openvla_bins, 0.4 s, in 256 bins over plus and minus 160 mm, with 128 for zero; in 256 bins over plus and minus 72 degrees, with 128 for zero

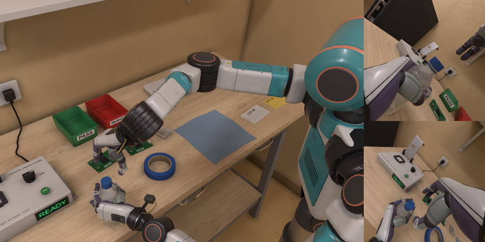R -195 117 887, -6 78 63, -83 -39 40, 66, tips 15 9 122, 24 91 123, 6 89 123, -9 31 78, -18 32 70. L -235 195 980, -40 -58 71, 92 -20 34, 10, tips 16 -30 119, 20 -63 122, 5 -48 120, -13 -55 118, -28 -88 105. Camera 866, 6 -78 -63

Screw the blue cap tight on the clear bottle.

153 81 142 130 105 109 173 128 128 128 128 125 128 128 127 128 128 128 128 128 128 128 128 128 128 128 128 128 0 128 128 128 128 128 128 128 128 128 128 128 128 128 128 128
